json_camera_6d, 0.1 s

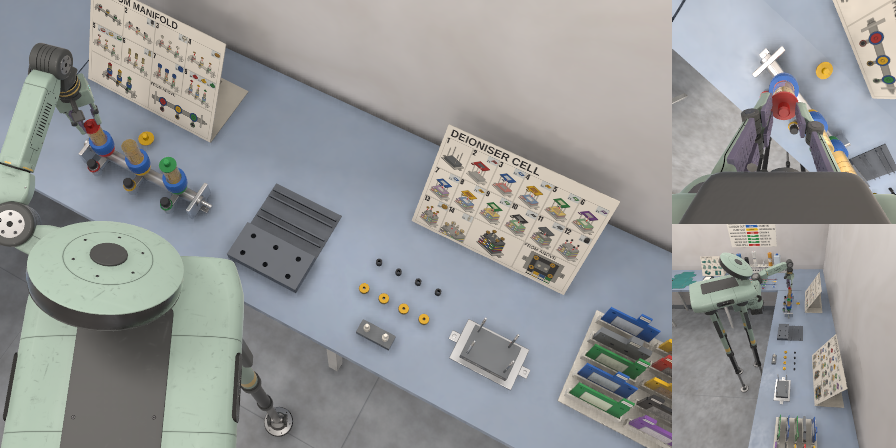R -611 -255 1833, 2 40 92, 93 -35 13, 30. Base. Camera 1771, -2 -40 -92
{"arm": {"position": [-0.611, -0.255, 1.833], "rotation": [-0.377, -0.847, 0.374, 0.926, -0.354, 0.133], "gripper": 0.030}, "base": [0.000, 0.000, 0.000]}

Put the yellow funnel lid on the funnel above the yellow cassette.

{"arm": {"position": [-0.610, -0.266, 1.811], "rotation": [-0.377, -0.847, 0.375, 0.926, -0.354, 0.131], "gripper": 0.030}, "base": [0.000, 0.000, 0.000]}
